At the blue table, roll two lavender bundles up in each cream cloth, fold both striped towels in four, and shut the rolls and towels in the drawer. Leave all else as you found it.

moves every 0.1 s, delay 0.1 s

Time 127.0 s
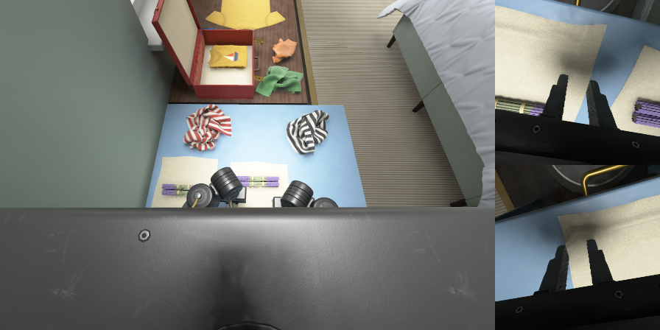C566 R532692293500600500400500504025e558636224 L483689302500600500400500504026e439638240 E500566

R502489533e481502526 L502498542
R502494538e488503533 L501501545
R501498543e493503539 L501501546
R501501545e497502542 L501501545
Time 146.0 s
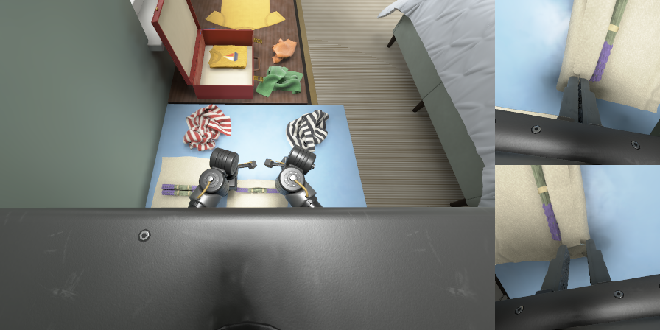C566 R532690318491600500501500600022e562637254 L484694319508600500499500400002e443637250 E500566

R500497502
hold
hold
hold
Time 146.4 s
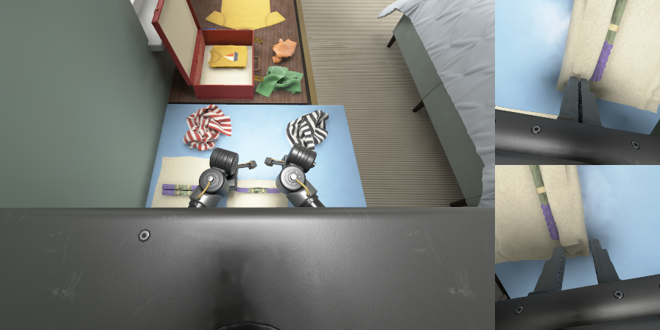C566 R532689319491600500501500600034e563637255 L484694319508600500499500400002e443637250 E500566

L499496499
L498492499
L498491498
L498491498
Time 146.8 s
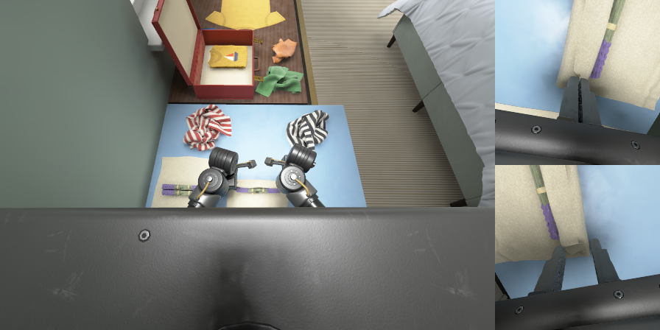C566 R532689319491600500501500600034e563637255 L484691318508600500499500400002e443637250 E500566

L498491498
L498491498
L499492497
L500493497
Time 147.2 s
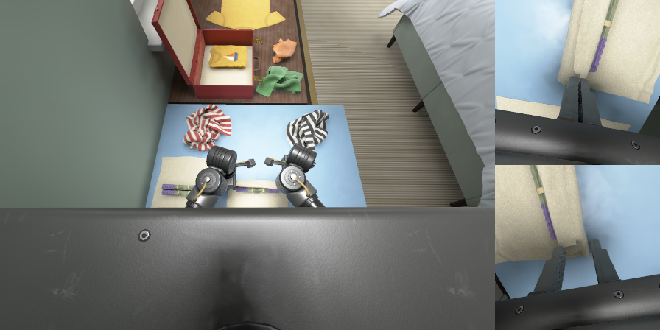C566 R532689319491600500501500600034e563637255 L483688317508600500499500400002e441637249 E500566

L500496498
hold
hold
hold
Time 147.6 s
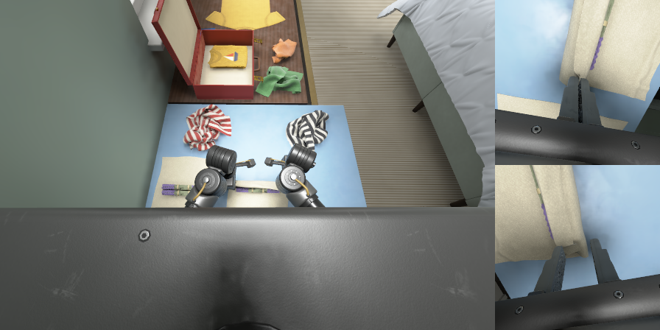C566 R532689319491600500501500600034e563637255 L483687317508600500499500400002e441637249 E500566

L500495502
L500491504
L500489506
L500490505
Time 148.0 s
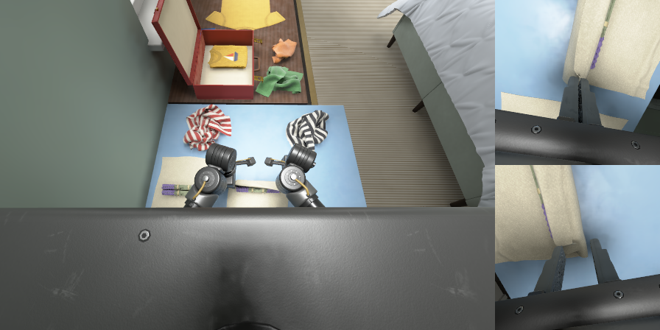C566 R532689319491600500501500600034e563637255 L483684318508600500499500400002e441637250 E500566

L500490504
L500490503
L501491503
L501491502e504499501
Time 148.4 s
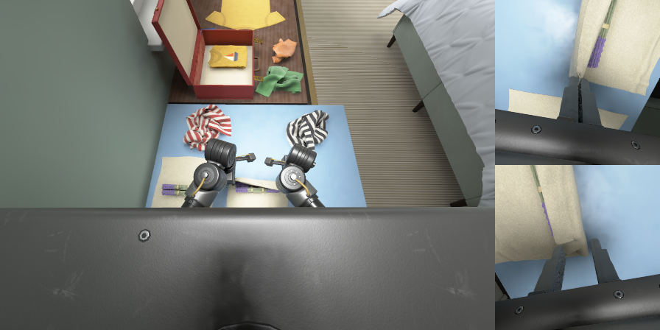C566 R532689319491600500501500600034e563637255 L483680319508600500499500400002e441637252 E500566

hold
L500498500
hold
hold
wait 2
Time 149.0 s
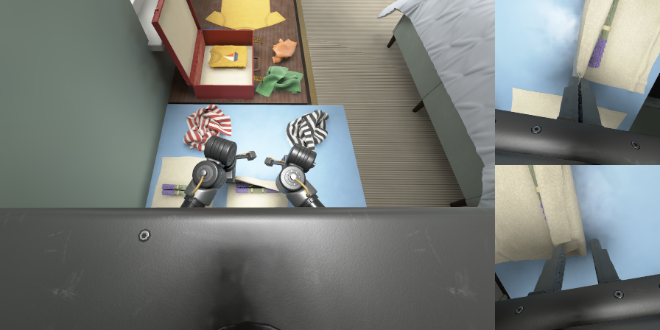C566 R532689319491600500501500600034e563637255 L483679320508600500499500400002e443637252 E500566

hold
R501497501500500500492 L499505489
R502495502 L498510478
R502494503500500500492 L498513475
R502495503500500500492 L499512481
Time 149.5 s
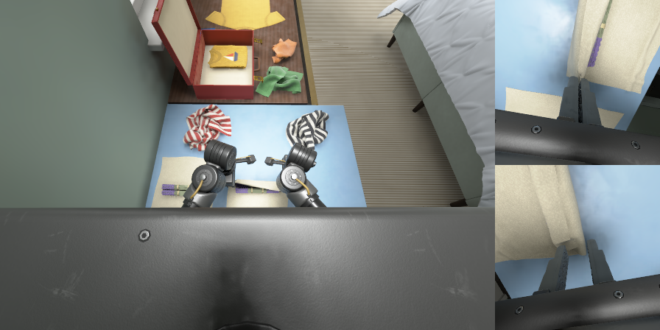C566 R533688319491600500501500600026e564637255 L482681316508600500499500400002e441637248 E500566

R502495503e507499508 L498513485
R502495503500500500492 L499514486
L499514488
R500498501500500500497 L499513489
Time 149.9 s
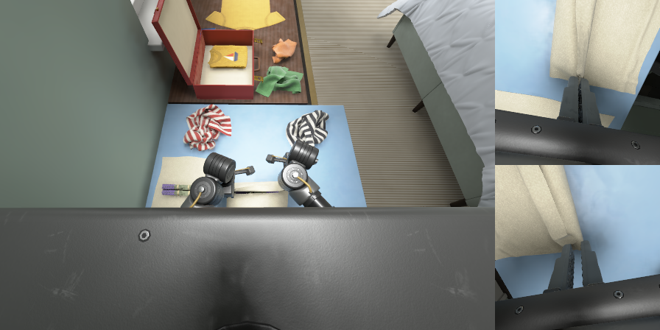C566 R534686321491600500501500600009e567636258 L482686309508600500499500400002e438638242 E500566

L498513490
R500500500500500500497 L498513491
L499512494
L500510496
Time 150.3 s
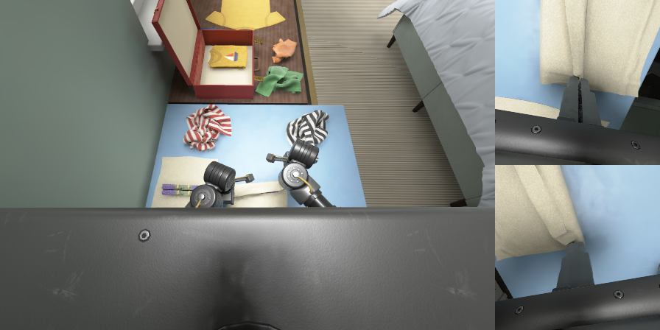C566 R534686321491600500501500600000e567636259 L481692304508600500499500400002e436638238 E500566

L500506497
hold
hold
hold
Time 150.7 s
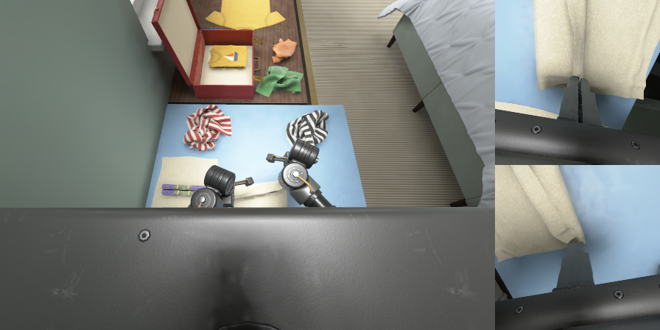C566 R534686321491600500501500600000e567636259 L481694303508600500499500400002e436638237 E500566

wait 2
L500499500500500500510
L500500500500500500505
L500500500500500500507
R500499500
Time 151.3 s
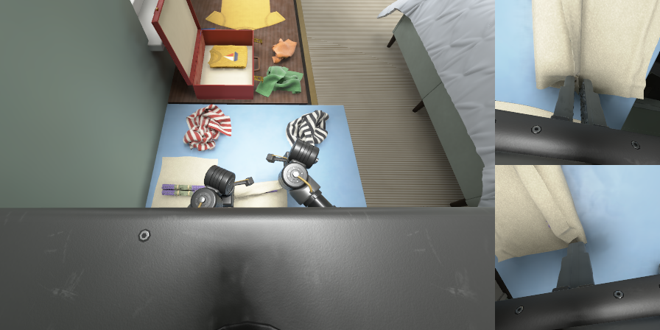C566 R534686321491600500501500600000e567636259 L481694303508600500499500400006e436638237 E500566

hold
hold
L500500500500500500505
L500501500
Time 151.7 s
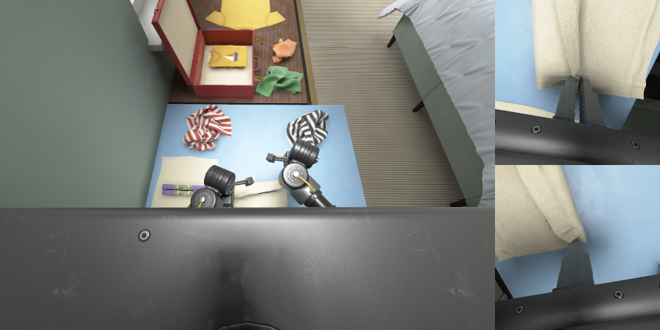C566 R534686321491600500501500600000e567636259 L481694303508600500499500400012e436638237 E500566

hold
L500501500
L500502500
L500502497
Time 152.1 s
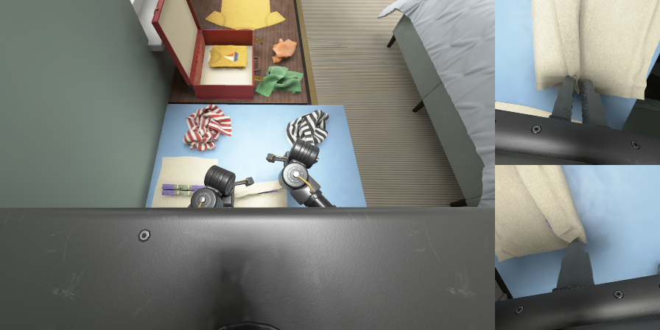C566 R534686321491600500501500600000e567636259 L481695304508600500499500400012e436638237 E500566

R500499500 L500502493
L500503490
L500503490
L499503491
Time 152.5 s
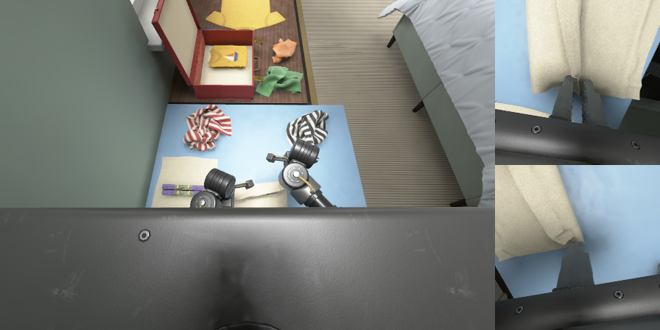C566 R534686321491600500501500600000e567636259 L481695300509600500499500400012e435638235 E500566

L499502491
L497497486
R498499499500499500500 L493491481
R489500497501493499500 L483488484
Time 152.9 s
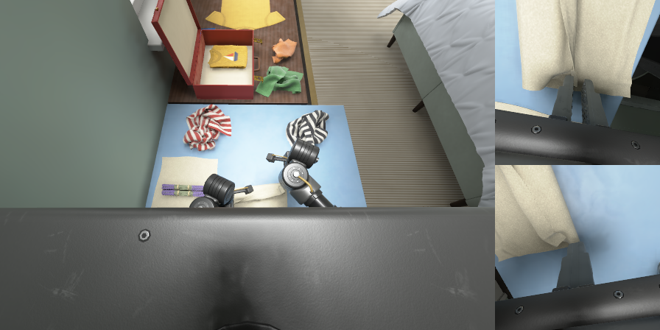C566 R534686321491600500501500600000e567636259 L480695296508600500499500400012e432637233 E500566

R480501495501486498500 L474488489500500500503
R474501495501482498500 L470488494
R473501495501481498500 L469488494500500500506
R473501495501481498500 L469488495
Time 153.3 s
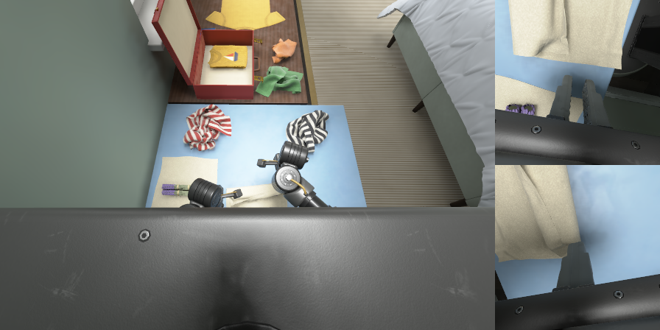C566 R526686319494600500481499598000e566636260 L470690292509600500499500400018e428636225 E500566

R473501494500481498500 L469488494
R474501495500482498500 L470488494
R473501495501482499500 L472489494
R474502495501482499500 L482493496e504497490
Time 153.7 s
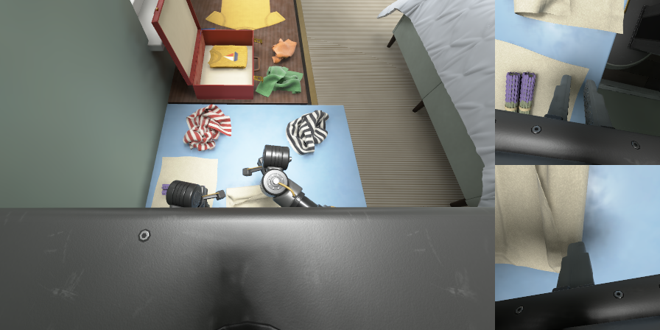C566 R515686317497600499456499590000e561636262 L458685289509600500499500400018e427634217 E500566

R474502494501482498500 L492497499e503499496
R474501495501482498500
R475501495501483499500
R483504497500489499500
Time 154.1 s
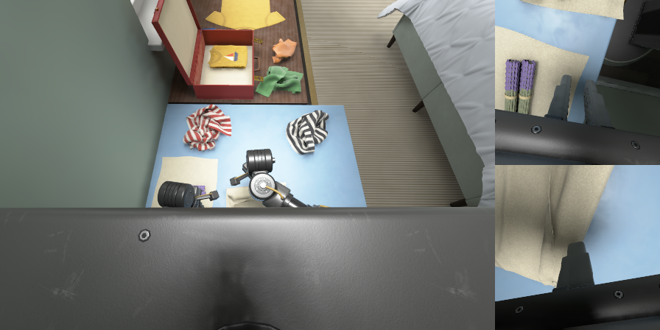C566 R504687315500600500435500576000e555635263 L454683289509600500499500400018e428634214 E500566

R493508498500495500500
R498510500
R499510500
R500510500
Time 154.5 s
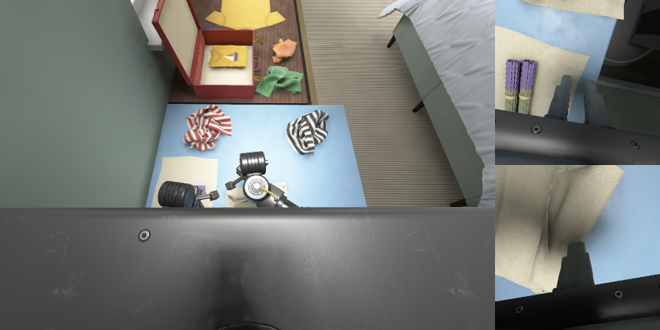C566 R501691315500600500429500571000e550635261 L455683289509600500499500400018e428634214 E500566

R499510500
R499506500
hold
hold
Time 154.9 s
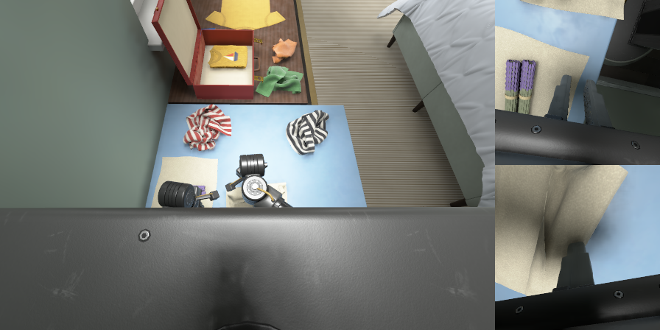C566 R501693315500600500429500571000e548635259 L455683289509600500499500400018e428634214 E500566

hold
hold
R500500495
R500500489
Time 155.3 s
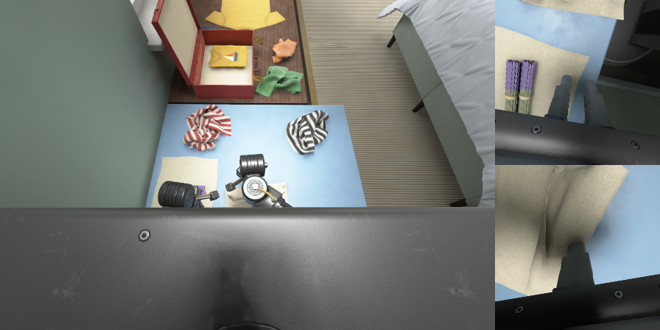C566 R500693314500600500429499571000e548635259 L455683289509600500499500400018e428634214 E500566

R500501486
R500501486
R500500487
R500500487
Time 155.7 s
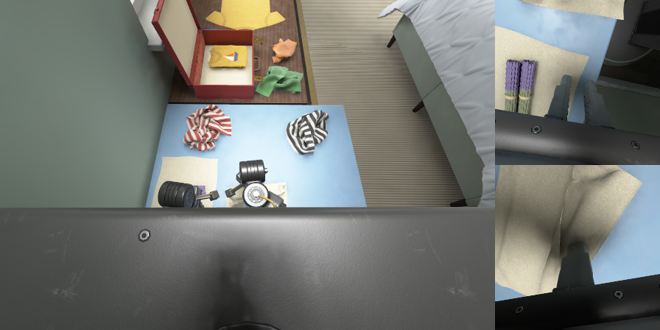C566 R500694308500600501429499571000e551636257 L455683289509600500499500400018e428634214 E500566

R500500487
R500500487
R505500492
R509500499
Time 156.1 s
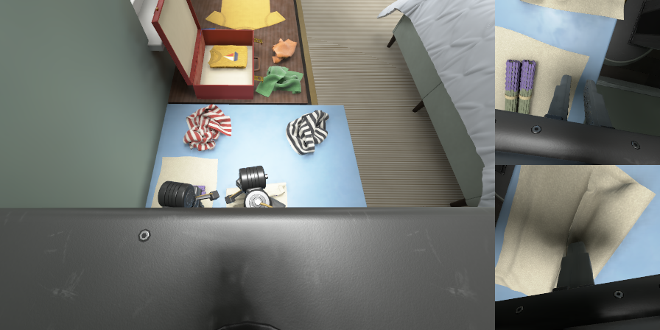C566 R501694304500600500429499571000e554637255 L455683289509600500499500400018e428634214 E500566

R511500503
R511500503
R512500502
R512500502
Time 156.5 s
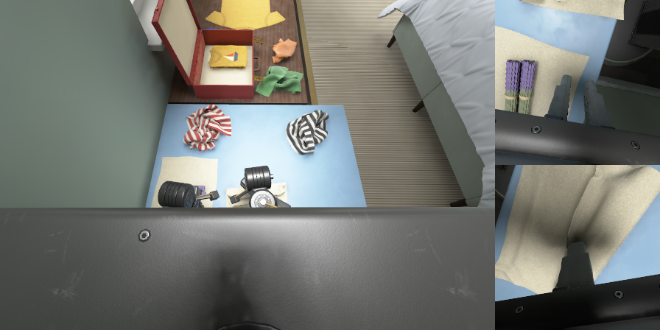C566 R506694305500600500429499571000e558637254 L455683289509600500499500400018e428634214 E500566

R512501503
R512500504
R512500504
R512500504
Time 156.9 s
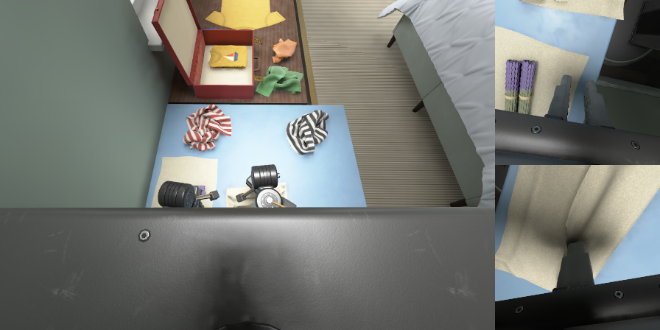C566 R510694306500600500429499571000e559637253 L455683289509600500499500400018e428634214 E500566

R512500503
R512500503
R512500504
R511500504
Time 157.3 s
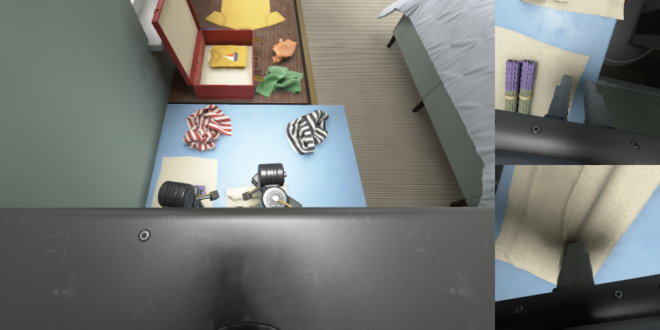C566 R515694307500600500429500571000e562637252 L455683289509600500499500400018e428634214 E500566

R508500502
hold
hold
hold
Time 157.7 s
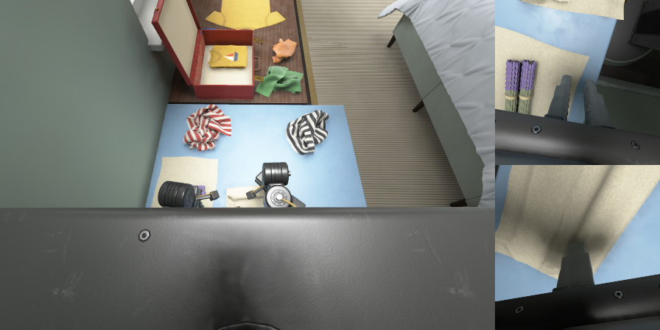C566 R517694308500600500429499571000e563637251 L455683289509600500499500400018e428634214 E500566

hold
hold
R506500501
R513500502
R517500502
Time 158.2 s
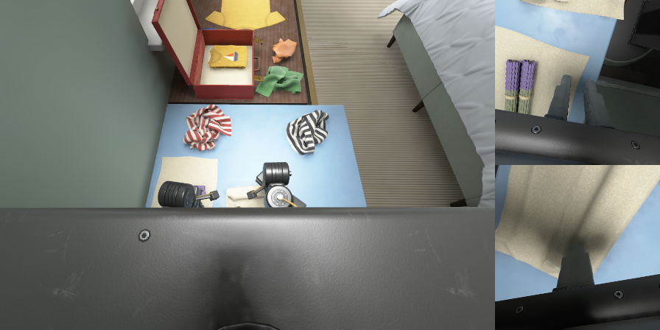C566 R519694308500600500429500571000e563637251 L455683289509600500499500400018e428634214 E500566

R516500502
R516500502
R516500502
R517500501
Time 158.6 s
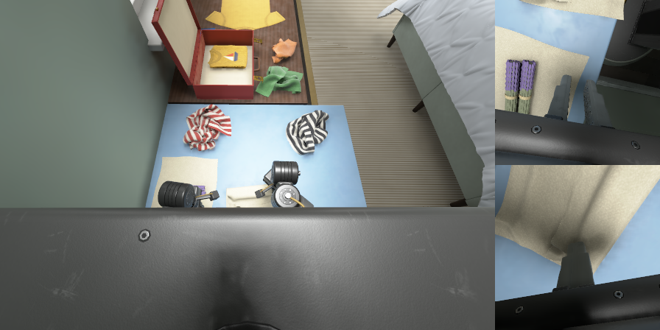C566 R527694309500600500429499571000e567638248 L455683289509600500499500400018e428634214 E500566

R518500499
R519500498
R518500499
R518500499
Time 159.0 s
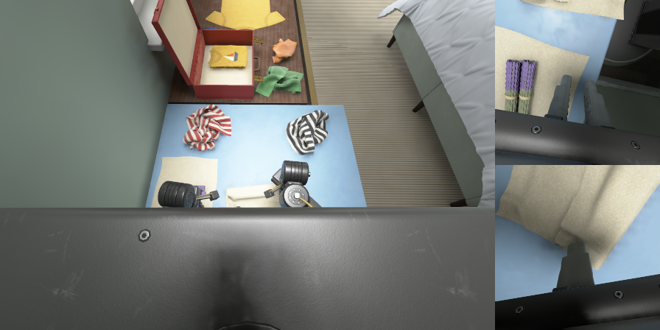C566 R534694309500600500430499571000e569638245 L455683289509600500499500400018e428634214 E500566

R517499498500501500510
R515496493500508500507
R513494487499514501507
R512492484499518502500e517498493
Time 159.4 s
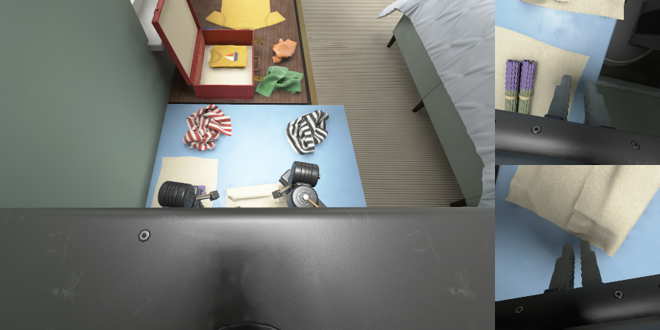C566 R540692306499600500437499577008e573637241 L455683289509600500499500400018e428634214 E500566

R511492484499518502500e517497493
R511492484499518502503
R511492484499519502506
R511492484499519502500
